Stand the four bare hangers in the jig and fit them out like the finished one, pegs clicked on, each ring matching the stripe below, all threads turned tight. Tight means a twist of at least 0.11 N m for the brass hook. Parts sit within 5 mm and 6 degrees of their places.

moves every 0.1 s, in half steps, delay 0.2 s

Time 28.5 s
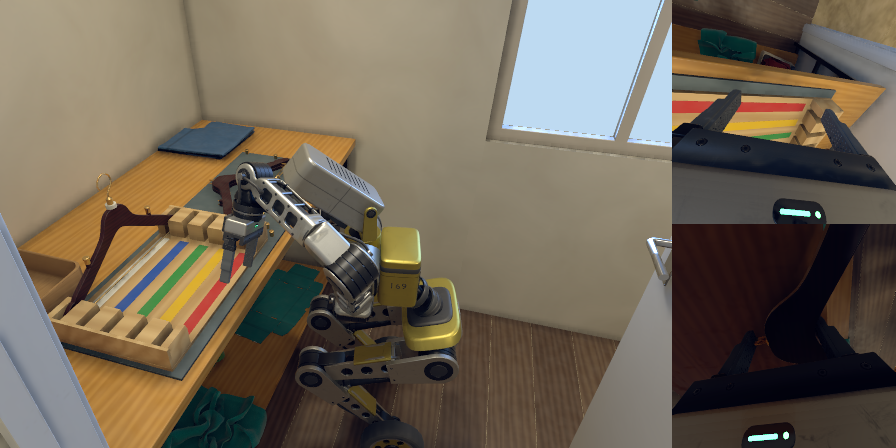C533 R403781597495600501596505472079e471743617 L445669453478592467478463410110e507644425

R567478425506480532500
R573476417507476540500
R569478419505478536500
R555482437503486522500
R534488461501492508500
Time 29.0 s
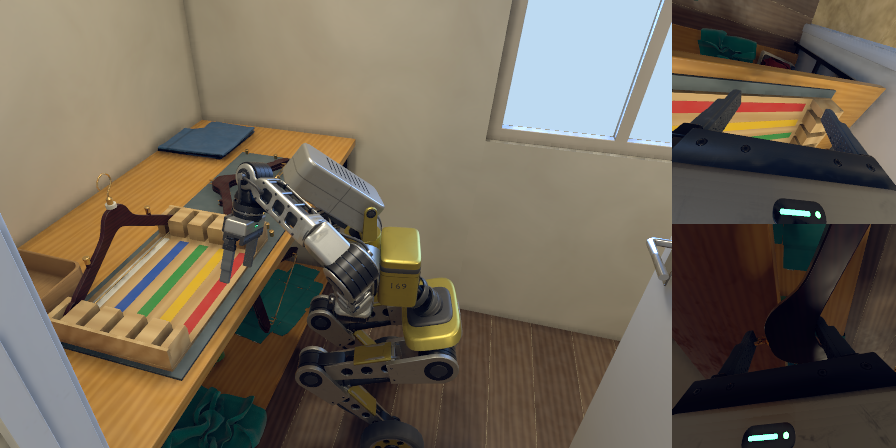C533 R421775576463593503592537490079e485752623 L445669453478592467478463410110e507644425

R516496482
R505500494
hold
hold
R501500498500498500500
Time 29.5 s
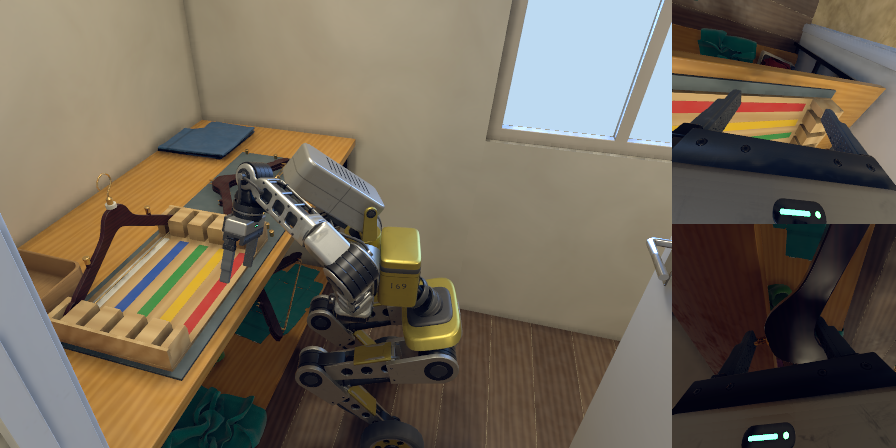C533 R424774573461592503592539491079e486754623 L445669453478592467478463410110e507644425

hold
R502500501 B498500500
B496500500
B495500500
B494500500
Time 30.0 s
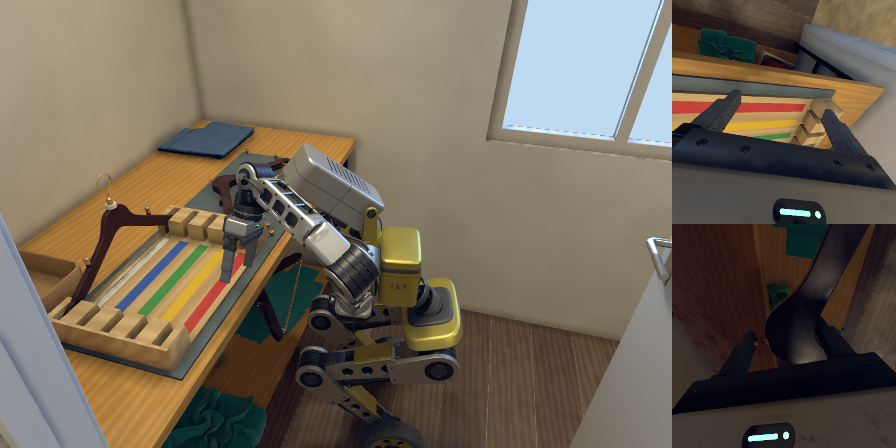C533 R425774572460592503591540491079e487754623 L446669453478592467478463410110e507644425

B493500500
B491500501
B490500501
B490500500
B490500500
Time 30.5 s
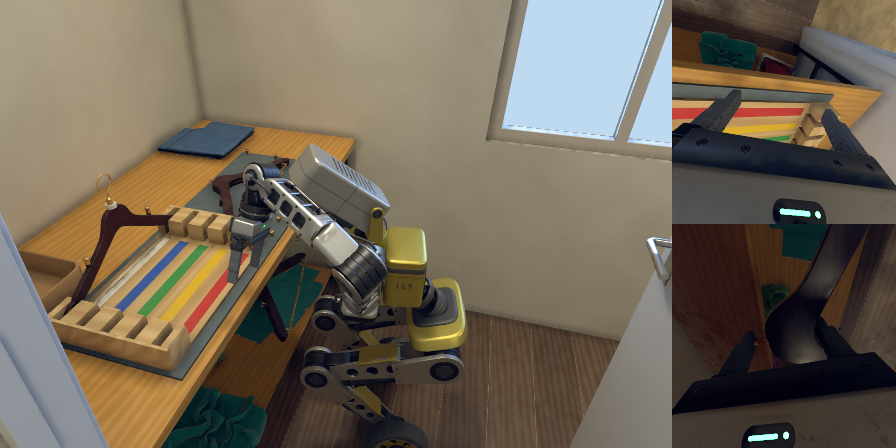C533 R429774572460592503591540491079e491754622 L450669452478592467478463410110e512644425

B490500500
B490500500
B491500500
B492500500
B493500500
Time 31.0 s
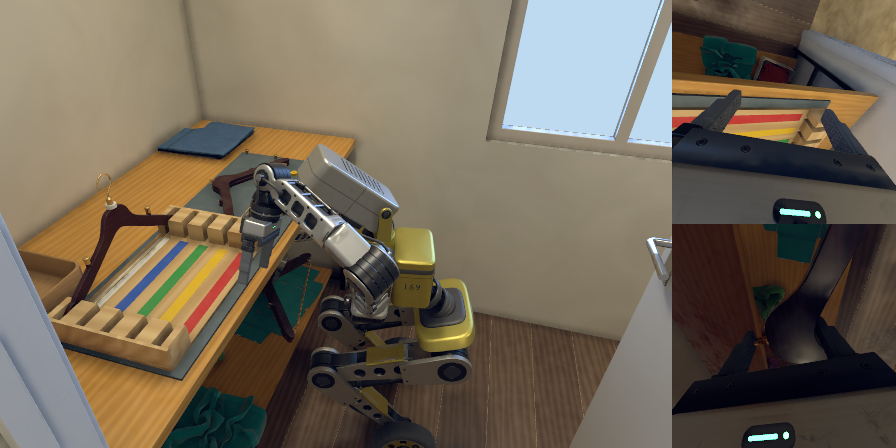C533 R434774571460592503591540491079e497754622 L455669452478592467478463410110e517644424

B494500500
B495500500
B497500500
hold
B499500500
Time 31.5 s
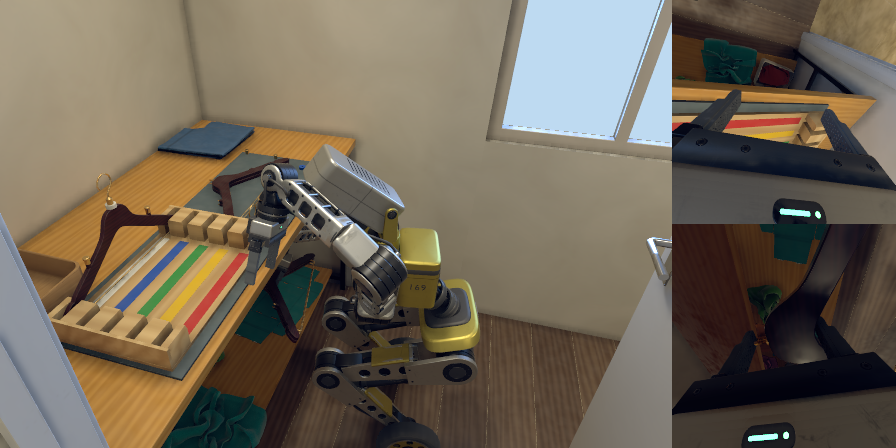C533 R437774571460592503591540491079e499754621 L458669451478592467478463410110e520644424

B498500500
R500500500501498498500 B496500501
B495500501
B493500500
B492500500
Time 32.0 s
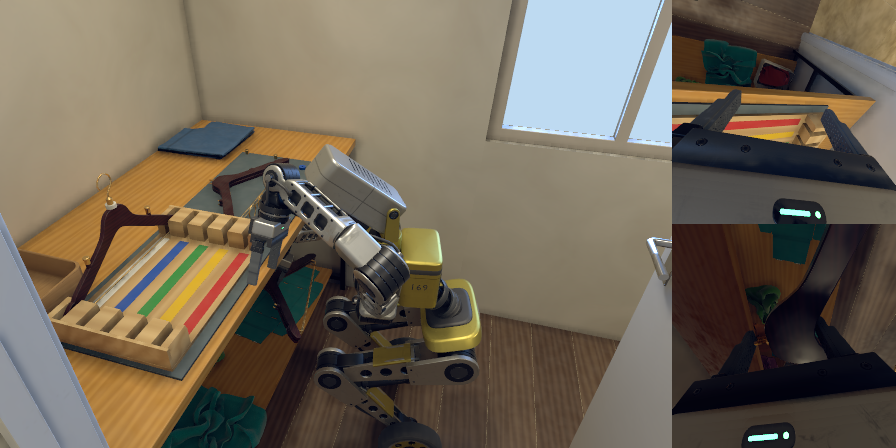C533 R439774571461592503592539491079e501754621 L460669451478592467478463410110e522644424

R503498500 B491500500
B491500500
B490500500
B490500500
B490500500
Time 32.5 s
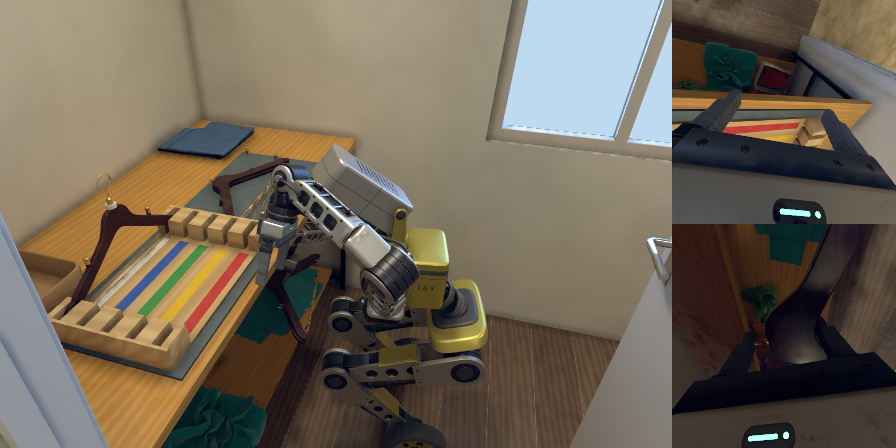C533 R444774570461592503591540491079e505754620 L464669451478592467478463410110e526644423

B490500500
B491500500
B492500501
B493500501
B494500500
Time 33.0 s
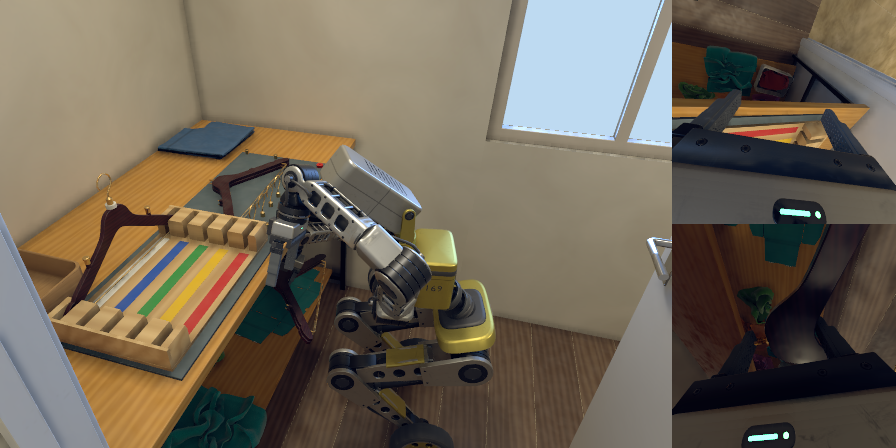C533 R449774569461592503591540491079e510754620 L470669450478592467478463410110e532644423

B496500500
B497500500
hold
hold
B498500500
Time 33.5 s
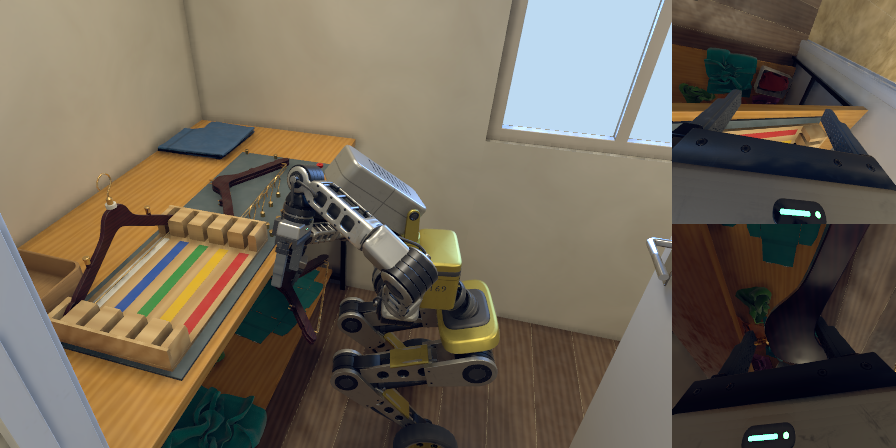C533 R451774569461592503591540491079e513754620 L472669450478592467478463410110e534644422

B496500500
B494500500
B493500500
B492500500
B491500500
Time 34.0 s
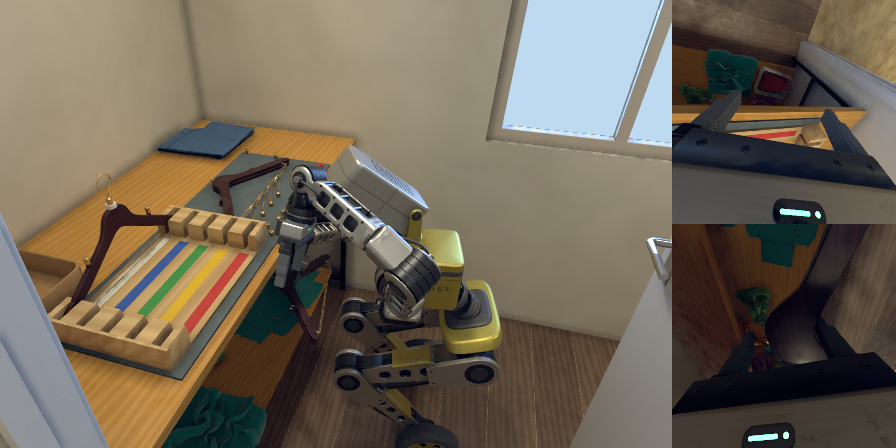C533 R454774569461592503591540491079e515754619 L475669450478592467478463410110e536644422

B491500500
B490500500
B490500501
B490500501
B491500500
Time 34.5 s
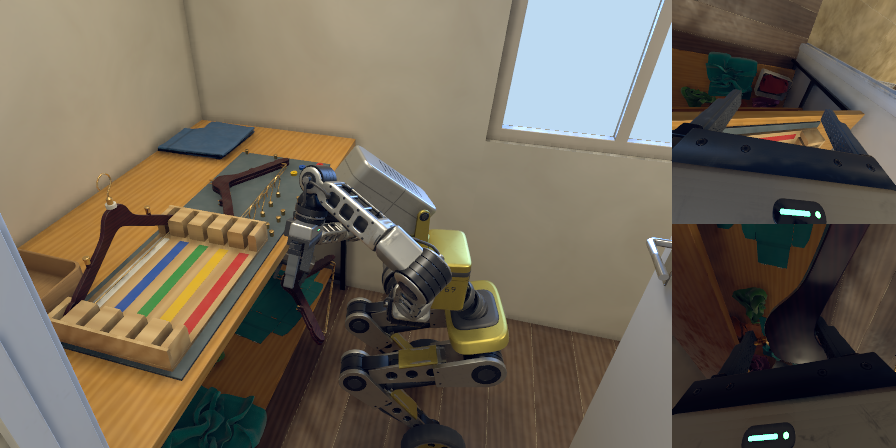C533 R458774568461592503591540491079e520754619 L479669449478592467479463410110e541644422

B491500500
B492500500
B493500500
B494500500
B496500500
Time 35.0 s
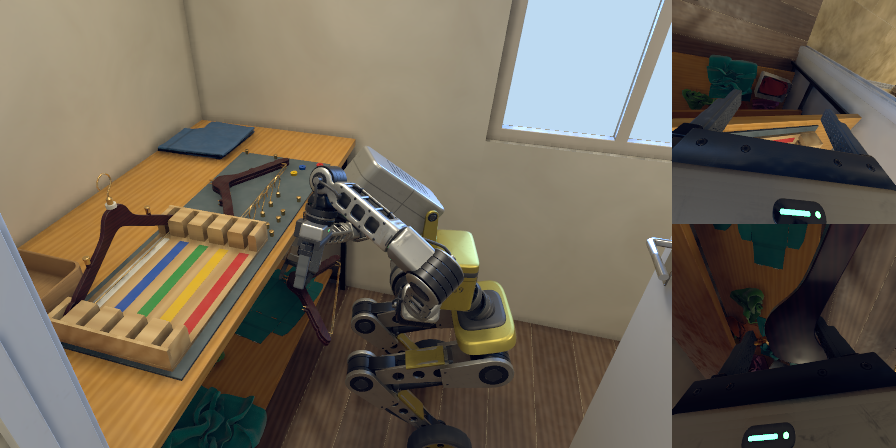C533 R463774568461592503591540492079e524754618 L484669448478592467479463410110e546644421

B498500500
B498500500
B490500500
B476500501
B461500501
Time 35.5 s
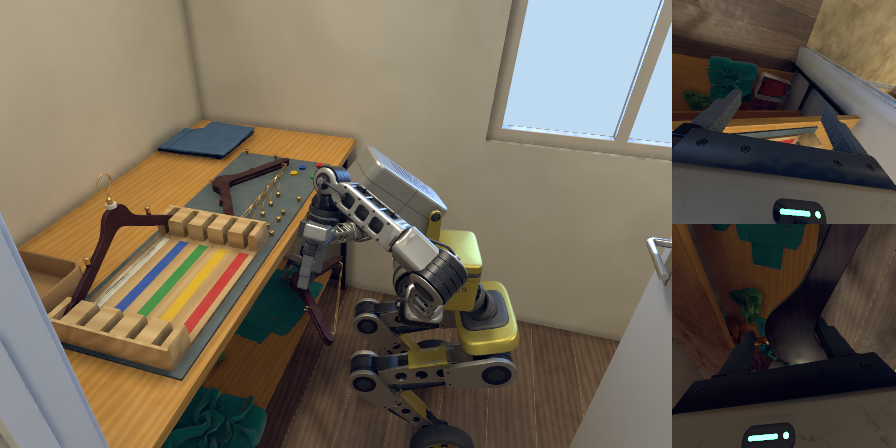C533 R467774567461592503592539492079e527754618 L488669448478592467479463410110e549644421

B450500501
B445500501
B446500501
B453500501
B465500501
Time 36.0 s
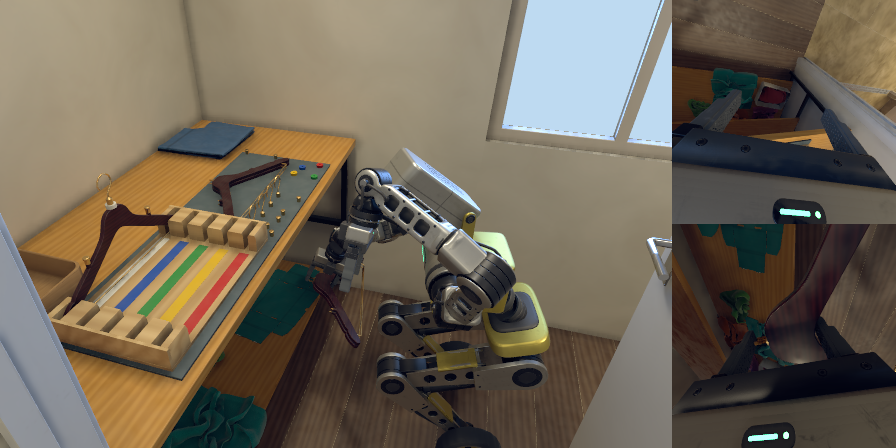C533 R491774565460592503591540492079e552754615 L513669445478592467479463410110e575644418

R500500500 B480500501
hold
hold
hold
hold
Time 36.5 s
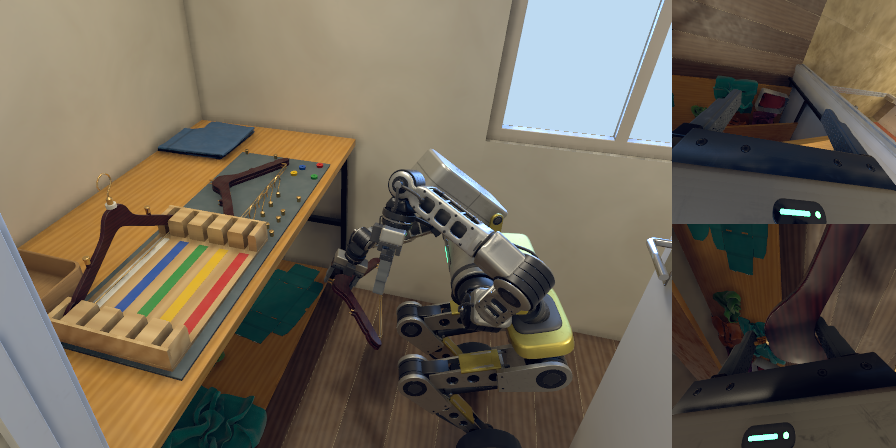C533 R501774563461592502592539492079e562754614 L523669444478592467479463410110e585644417

hold
R500498500500500500500
R500496500 L500498500
R500490500e500492500 L500492500e500492500
R500484500e500482500 L500484500e500484500
R500478500e500476500 L500478500e500476500
R500472500e500472500 L500472500e500472500
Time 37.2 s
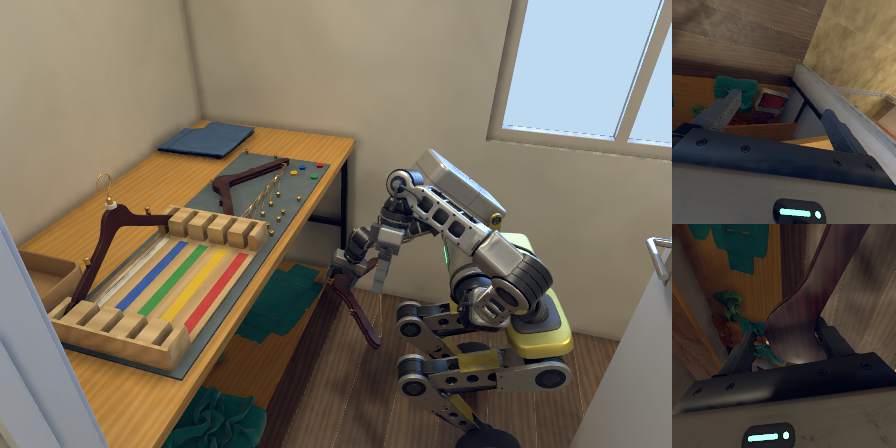C533 R501772563460592502591540492079e562752614 L523667444478592467479463410110e585643417

R500464500e500464500 L500466500e501466498
R500458500e500460500 L500460500e500460500
R500454500e498456499 L500456500e500458500
R500448500e496456499 L500450500e500456503
R500448500e496456499 L500450500e500456503
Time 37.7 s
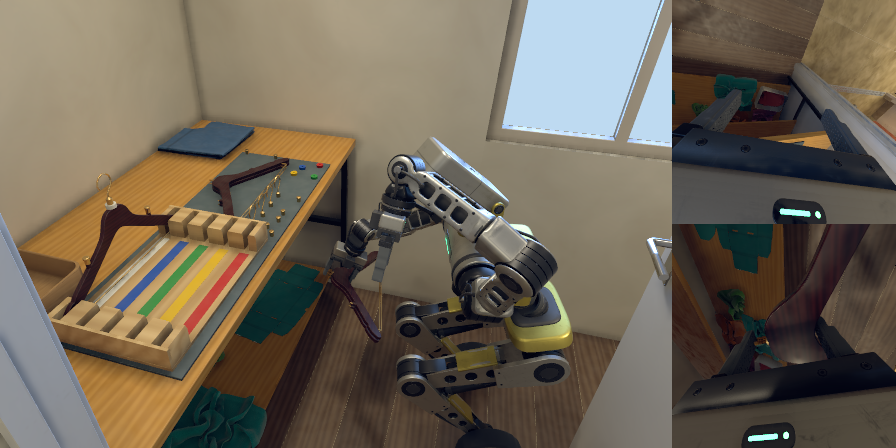C533 R500764563460592503591540492079e562742614 L523658444478592467479463410110e585633417

R500452500e497456500 L500454500e500458503
R500458500e498458499 L500458500e500460500
R502460501e500460500 L501460498e501460498
R501460498e500460500 L501460498e501460498
R500458500e498458499 L500460500e500460500
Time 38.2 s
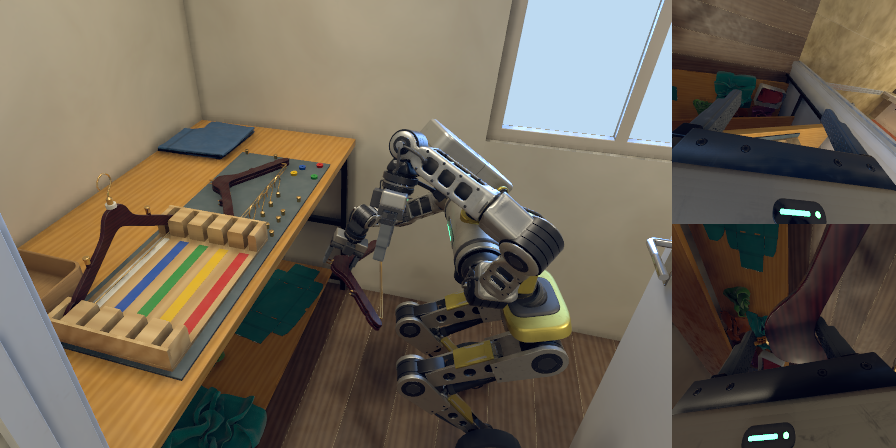C533 R501750563460592503591540492079e561731614 L523645444478592467479463410110e585621418

R500460500e500460500 L500462500e500460500
R500458500e498458499 L500460500e500460500
R500458500e500458500 L500460500e500460500
R500460500e500460500 L500460500e500460500
R500458500e500460500 L500460500e500460500
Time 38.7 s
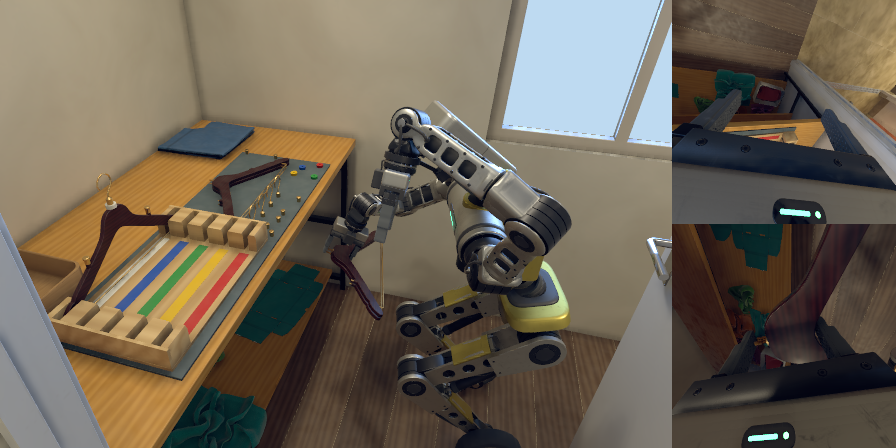C533 R500738563460592503591540492079e561719614 L523633444478592467479463410110e585610418

R502458501e500458500 L500458500e500460500
R501458498e500458500 L500460500e500460500
R500460500e500460500 L500462500e500460500
R500460500e500460500 L500462500e501460498
R500456500e498458499 L500456500e500458500
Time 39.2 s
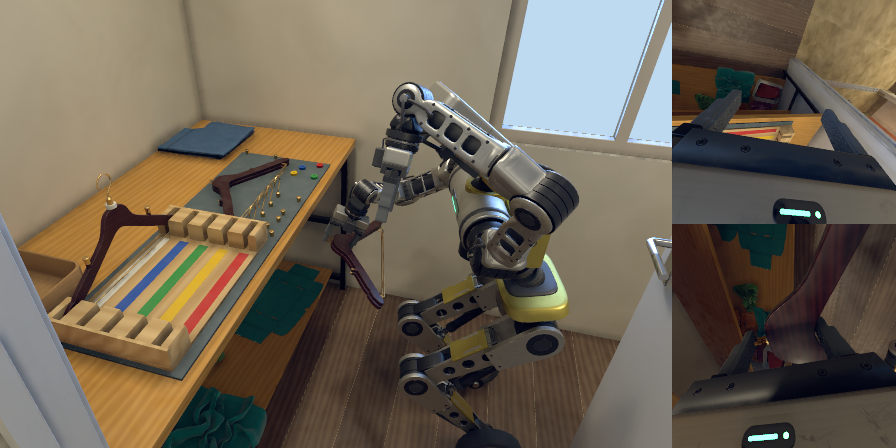C533 R501729563460592503591540492079e561708614 L523624444478592467479463410110e585599418

R500456500e498458499 L500456500e500458500
R500458500e500458500 L500460500e500458500
R501458498e500458500 L500460500e500458500
R502458501e500458500 L500458500e501458498
R500456500e498458499 L502456501e500458500
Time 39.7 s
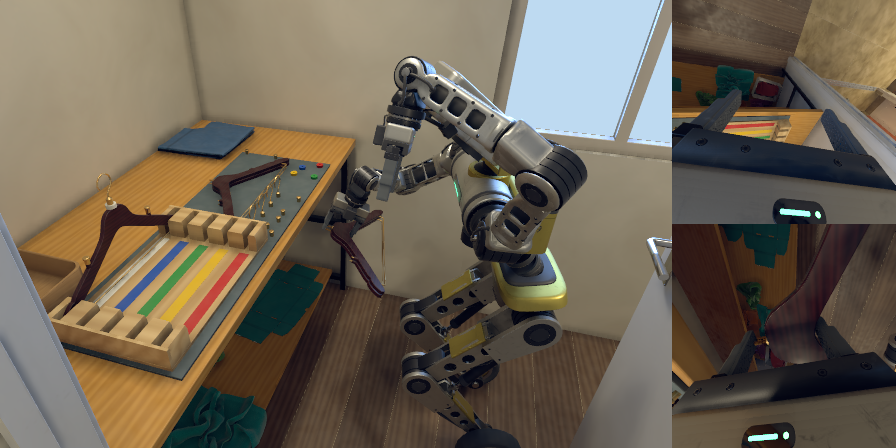C533 R500717563460592503591540492079e561697614 L522612444478592467479463410110e585587418

R500458500e500458500 L500458500e500460500
R501456498e497458500 L501458498e500460500
R500458500e500458500 L501462498e500460500
R500458500e500458500 L500460500e500458500
R500458500e500458500 L500458500e500458500
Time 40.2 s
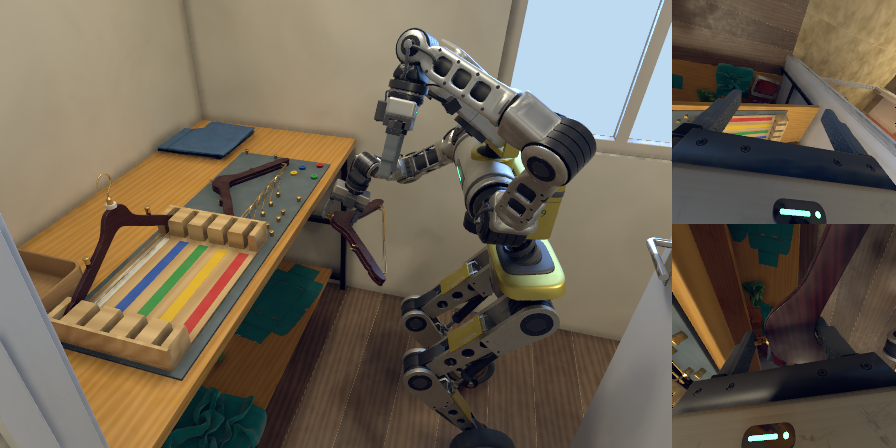C533 R501706563460592503591540492079e561685614 L523601444478592467479463410110e585576418

R502458501e500458500 L500458500e500458500
R502458501e500458500 L500460500e500458500
R500458500e500458500 L500460500e500458500
R500458500e498458499 L500458500e500458500
R501458498e498458499 L500458500e500458500
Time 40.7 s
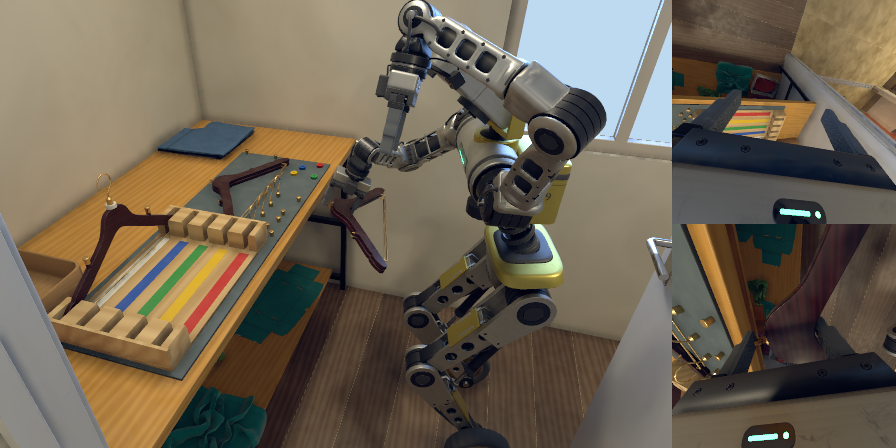C533 R501693564460592503591540492079e561674614 L523588444478592467479463410110e585565418

R501458498e498458499 L500458500e500458500
R500456500e498458499 L500458500e500458500
R500458500e498458499 L500460500e500458500
R500460500e500458500 L500460500e501460498
R500464500e502460501 L500464500e500460497
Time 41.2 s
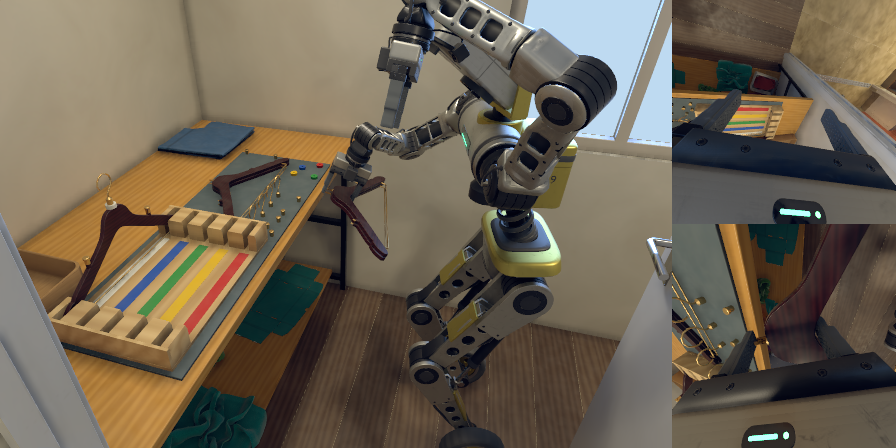C533 R500683563460592503591540492079e561663614 L523578444478592467479463410110e585553418

R502468501e504462501 L500470500e501462496
R503476500e503472500 L500478500e501472496
R501484498e500482500 L501484498e501484498
R500490500e498490499 L500490500e500492500
L500494500
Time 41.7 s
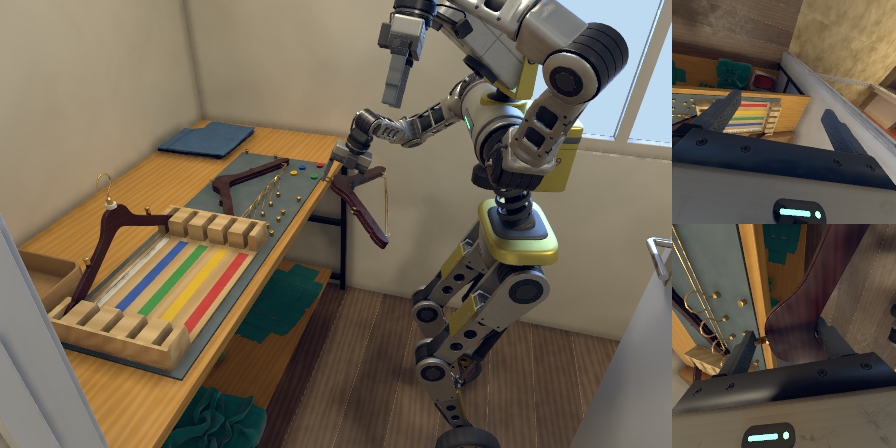C533 R501675563460592503591540492079e562654614 L523570444478592467479463410110e585545417

hold
hold
hold
R500490500e497492500 L500492500e500492500
R500476500e497478500 L500478500e500480500
R501466498e498466499 L500468500e500468500
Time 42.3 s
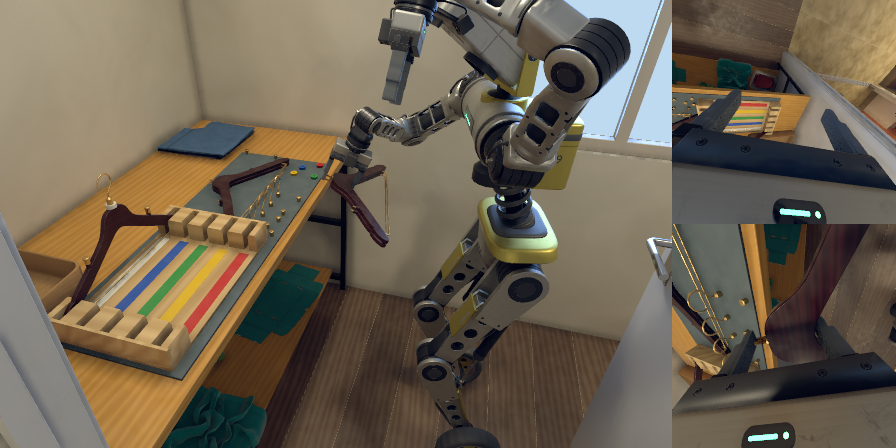C533 R500674563460592503591540492079e562653614 L523569444478592467479463410110e585544417

R503466500e500466500 L502468501e500466500
R500476500e500476500 L500478500e500476500
hold
R500498500
hold
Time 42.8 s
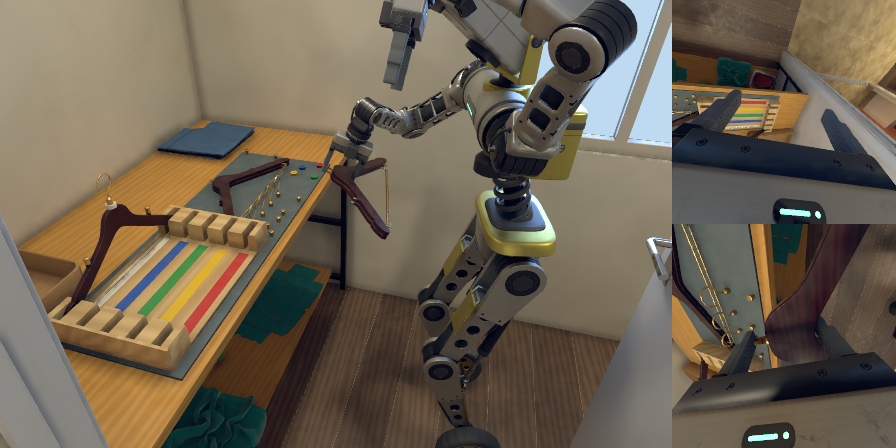C533 R500667563460592503591540492079e562647614 L523562444478592467479463410110e585537417

hold
hold
B501500501
B501500503
B500500506
B500500509
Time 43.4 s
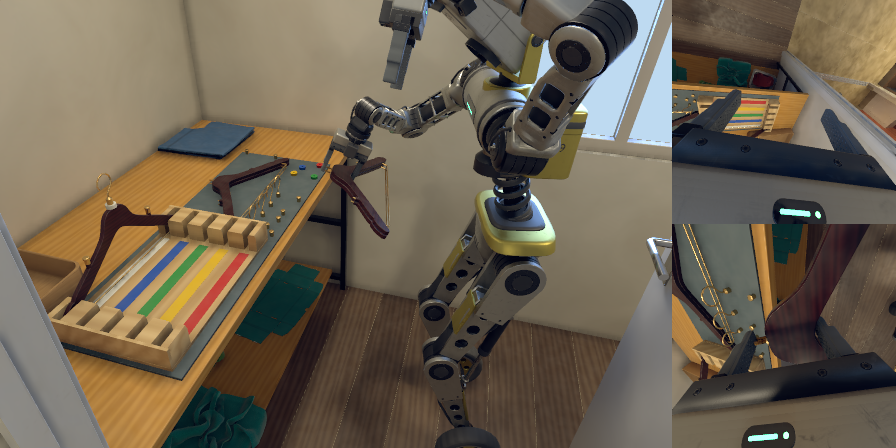C533 R500667563460592502591540493079e561647614 L522562444478592467479463409110e585537417

B500500511
B500500512
B501500514
B501500515
B501500516
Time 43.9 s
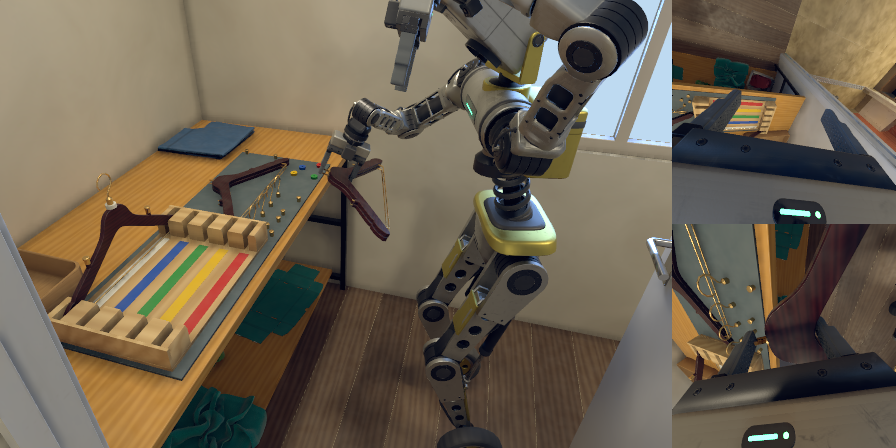C533 R498667558460592501592540497079e557647612 L526562440480592466484463409110e589537416

B500500517
B500500517
B500500516
B501500515
B501500515
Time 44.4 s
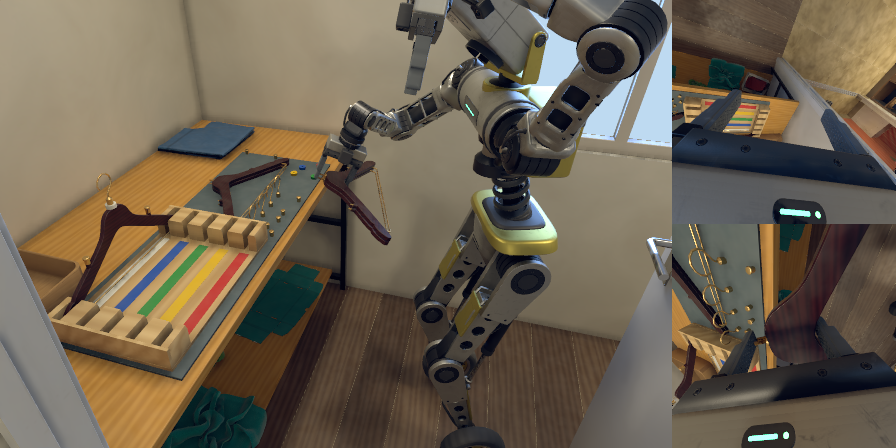C533 R495667552460592498592540502079e551647609 L530562436482592465489463408110e595537416

B501500513
B500500511
B500500509
B500500507
B500500505
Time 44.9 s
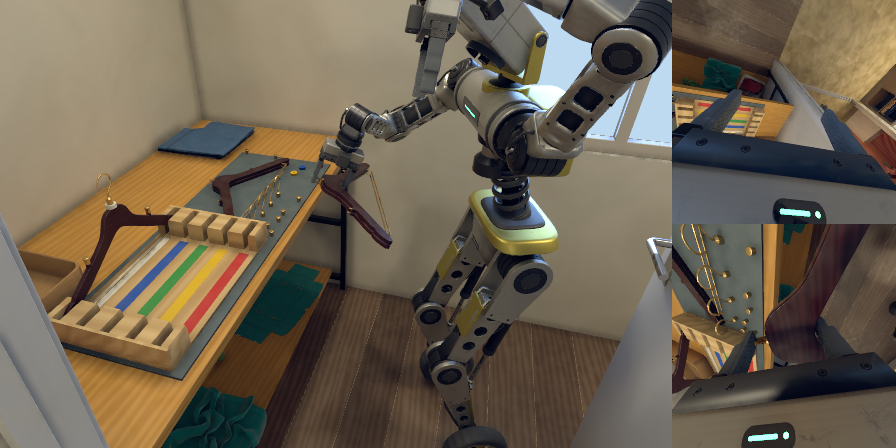C533 R493667546460592496592540507079e546647606 L534562432484592464494463407110e599537415

hold
B500500501
B500500503
B501500506
B501500509
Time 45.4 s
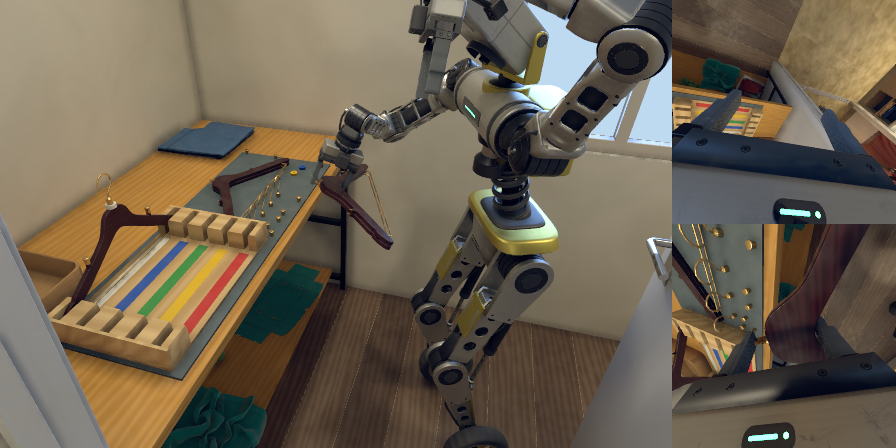C533 R493667545460592496591540508079e545647606 L534562431484592464495463407110e600537415

B500500511
B500500512
B501500514
B501500515
L500500500 B500500516
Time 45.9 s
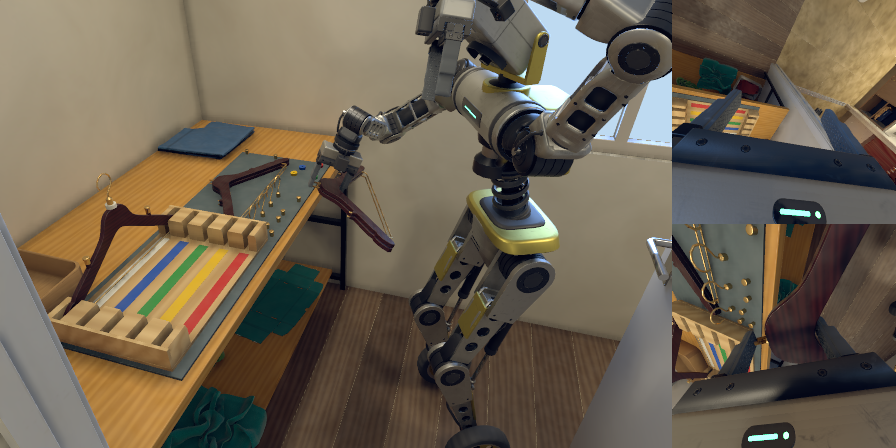C533 R491667540461592494591540512079e541647603 L538562428486592463499463407110e604537415

B500500517
B501500517
B501500516
B501500515
B500500514
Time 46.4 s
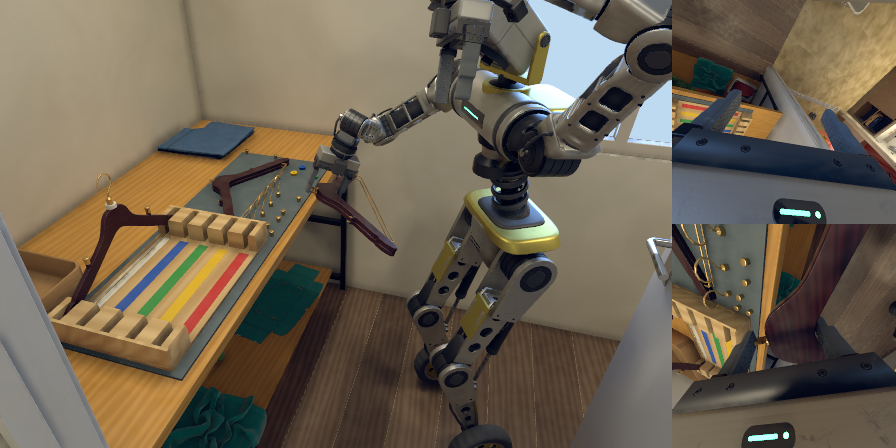C533 R489667533461592492590540518079e535647599 L543562424488592462505463407110e610537415

B500500513
B500500511
B501500509
B500500506
B500500504
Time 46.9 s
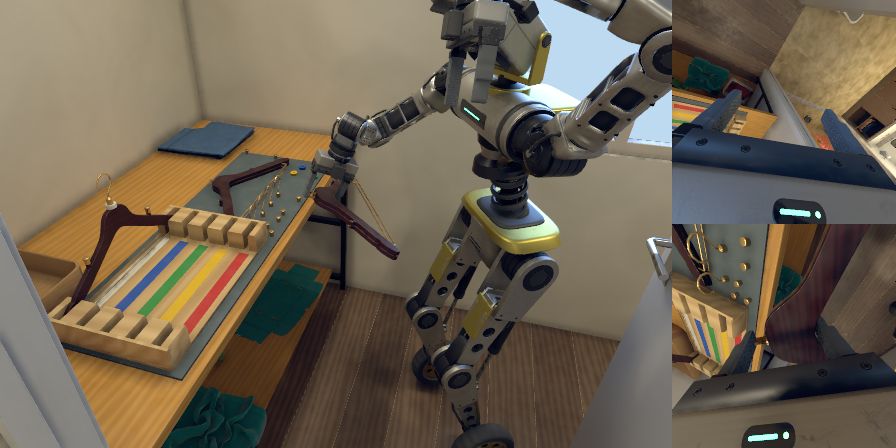C533 R489667528462592490589540521079e531647596 L547562422490592462509463408110e614537416

hold
B500500504
B500500507
hold
B501500502
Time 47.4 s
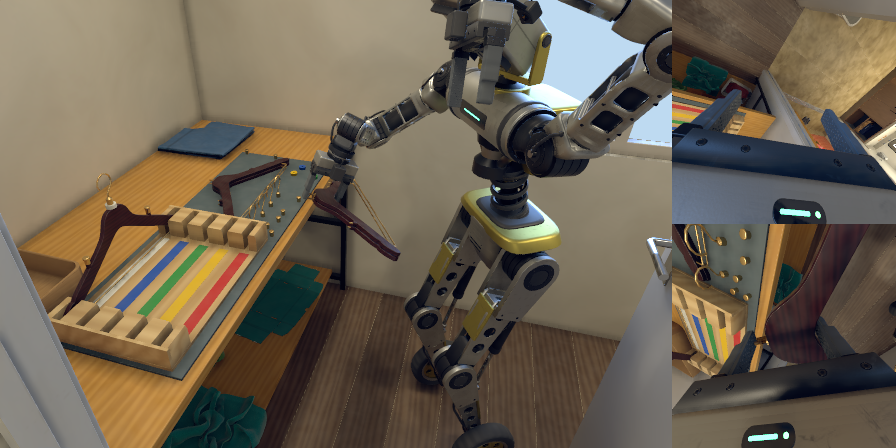C533 R488667526462592489589540523079e530647594 L549562421490592462510463408110e616537416

B502500501
B504500502
B506500503
B507500504
B508500505
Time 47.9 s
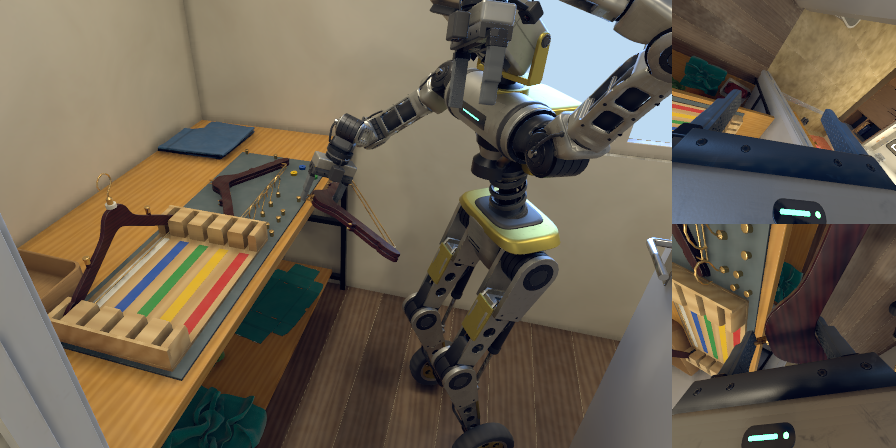C533 R487667525462592489589540524079e527647593 L548562420490592462511463408110e615537415

B509500505
B509500505
B510500506
B510500506
B510500506
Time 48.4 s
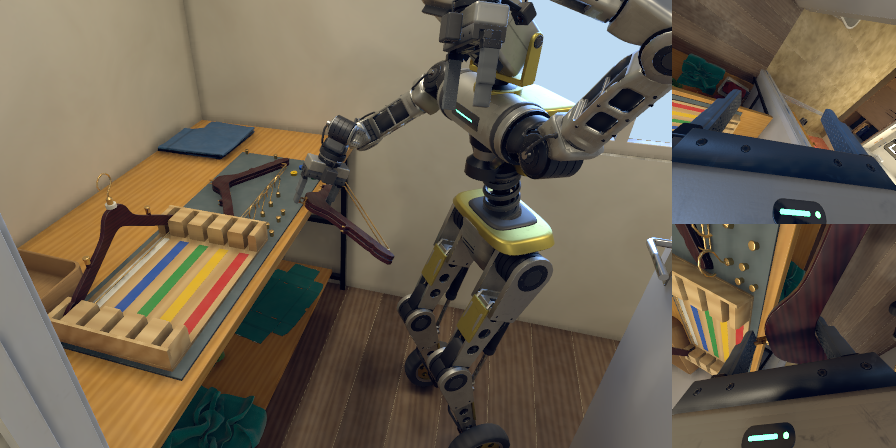C533 R482667521462592488588540525079e521647591 L545562418491592462513463408110e613537415

B510500506
B509500505
B508500504
B507500504
B506500504
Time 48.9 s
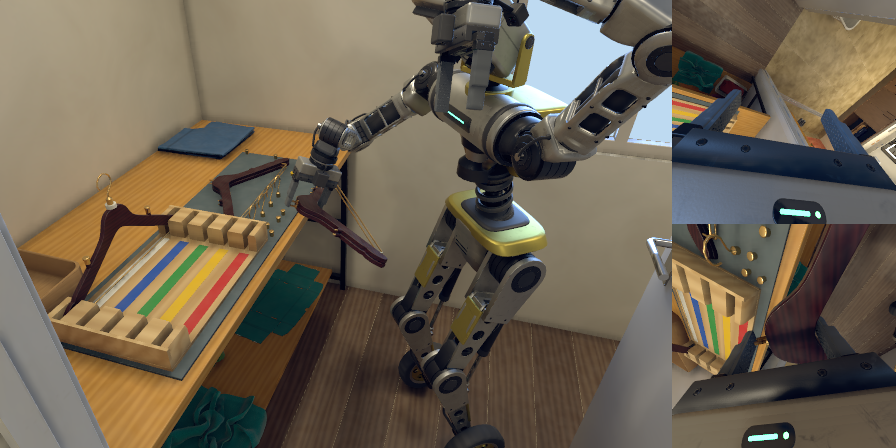C533 R477667517462592488588540527079e515647588 L542562415492592461515463408110e610537413

B504500503
hold
B501500500
hold
B502500501
B504500503
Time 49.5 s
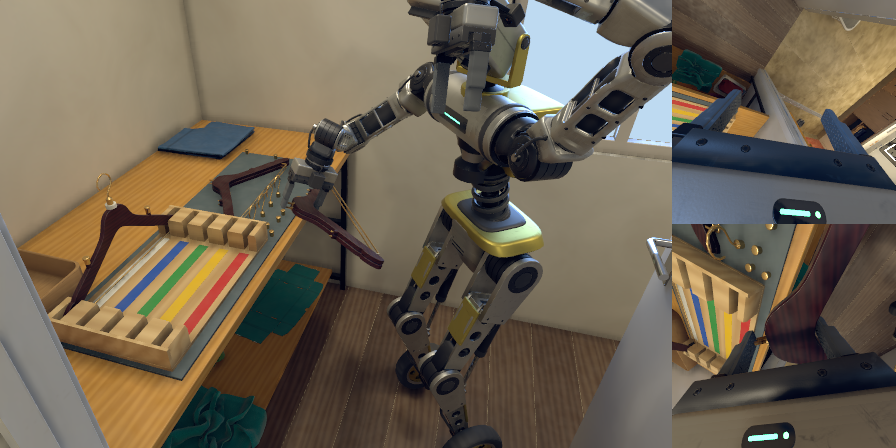C533 R475667516462592487587540528079e512647586 L541562414492592461515463408110e609537413

B506500504
B507500504
B508500504
B509500505
B510500506
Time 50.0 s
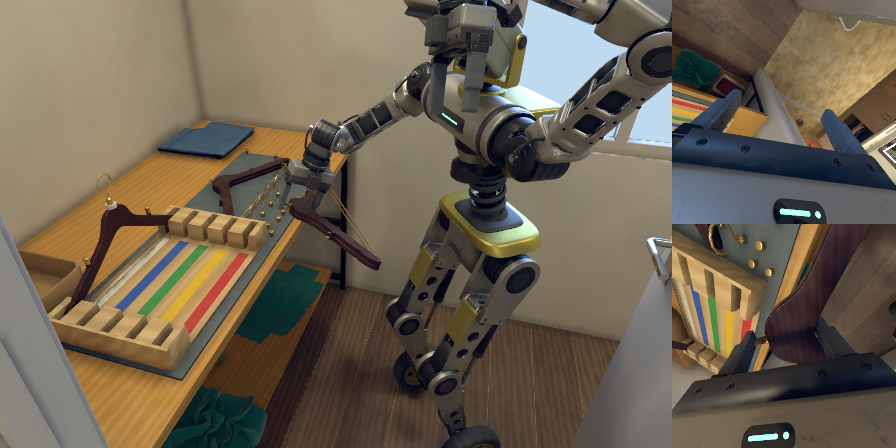C533 R472667514463592487587540529079e508647584 L539562413493592461516463409110e607537412

B510500506
B510500506
B510500506
B510500505
B509501505
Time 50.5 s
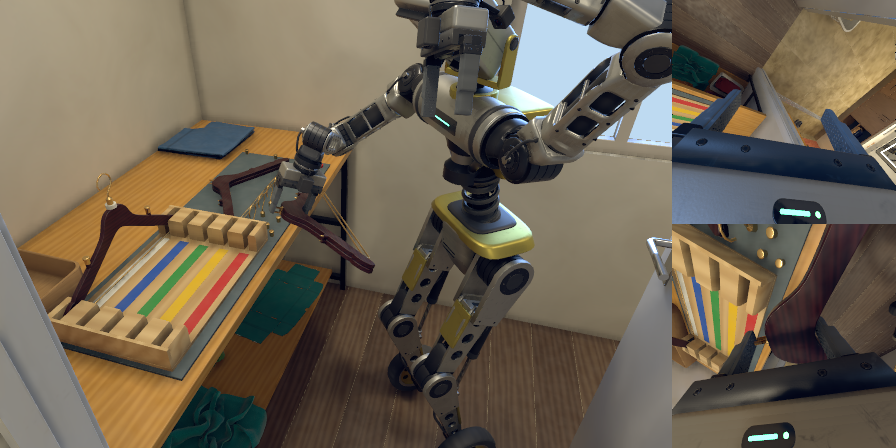C533 R467667509463592486586540531079e501647581 L537562410494592461518463409110e604537411

B508501505
B507500504
B505499503
B504500502
hold
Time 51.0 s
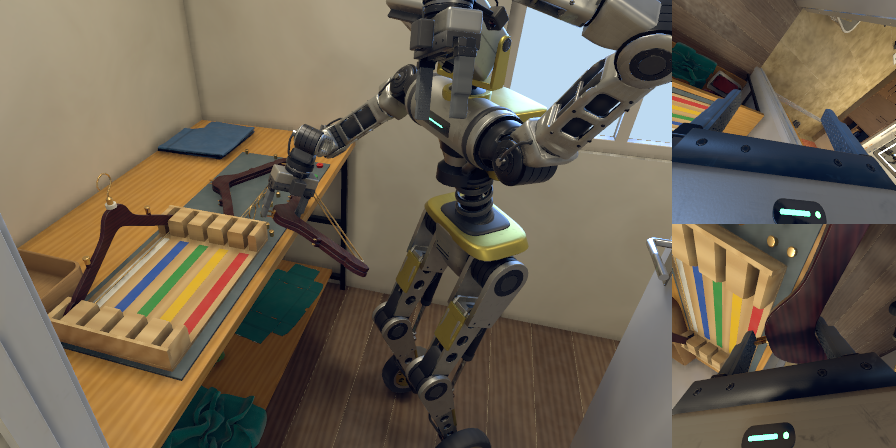C533 R463667506463592485586540532079e496647578 L534562407494592461520463409110e602537410

hold
B501500501
B504500502
B506500504
B507500504
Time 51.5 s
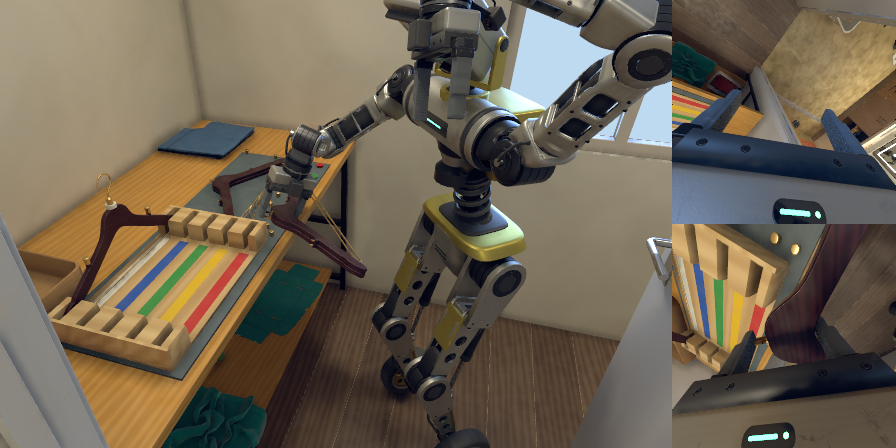C533 R462667505463592485586540533079e495647577 L534562407494592461520463410110e601537410

B508500505
B510500505
B510500506
B510500506
B509500505
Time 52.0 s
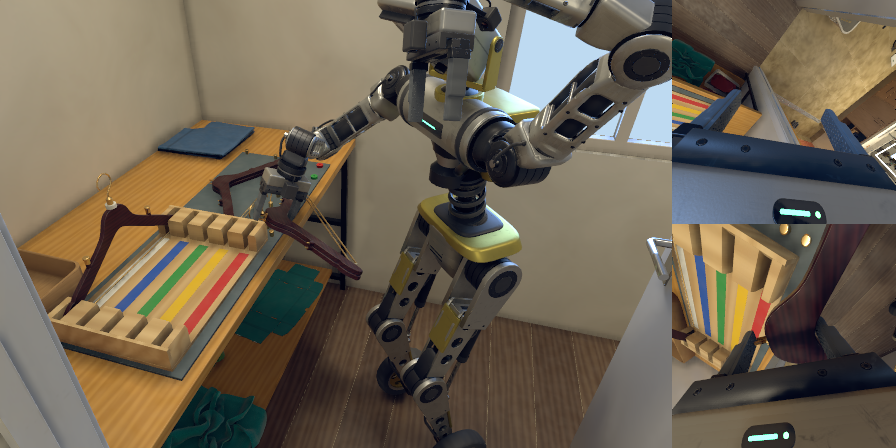C533 R458667501463592484585540534079e489647574 L531562405495592461522463410110e598537408

B507500504
B506500503
B504500503
hold
hold
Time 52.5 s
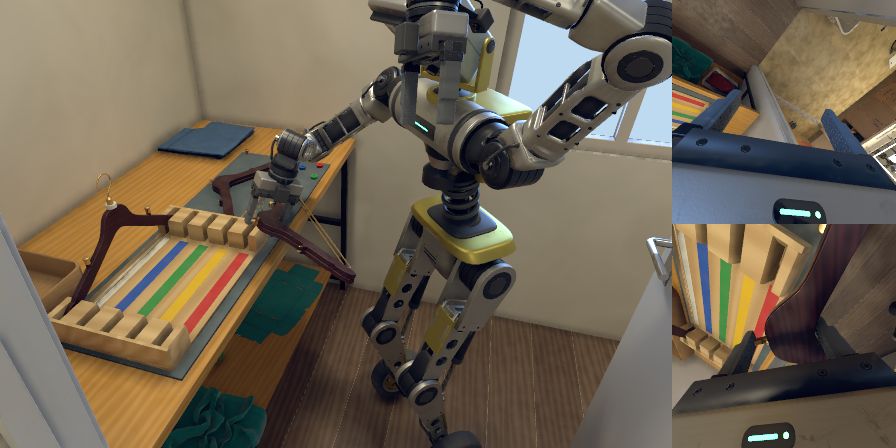C533 R454667498464592484585540536079e485647571 L529562402496592461524463410110e596537407

hold
hold
hold
Re490484507
Re474460518
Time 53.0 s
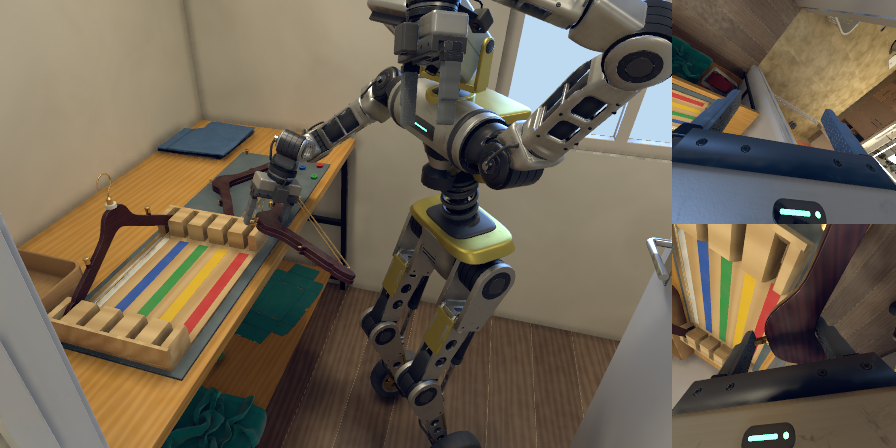C533 R454667497464592484585540536079e485647571 L529562402496592461524463410110e596537407

Re466444525
R500498500e466440522
Re468438519
Re471438516
Re474438511
